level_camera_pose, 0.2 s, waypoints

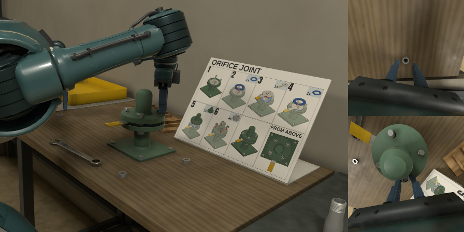R -12 279 1043, 2 100 0, 6 0 100, 27. L -396 374 1308, 4 100 -7, -88 0 -48, 34. Base. Camera 412, 2 28 96, 100 -8 0
R497570511502600500506500600027 L401593577504600493412500452034 B500500500

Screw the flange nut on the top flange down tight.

R497570512501600500456501590027
